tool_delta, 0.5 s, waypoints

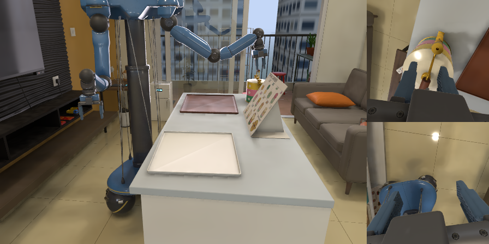R -504 470 1414, 1 100 -5, -98 0 -18, 94. L 528 281 1890, 16 99 0, -99 16 -1, 37. Base. Camera 1361, 0 34 94, 100 1 0

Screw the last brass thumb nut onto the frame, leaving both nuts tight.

R500500499501500500500 L524512549485499475500 B500500500
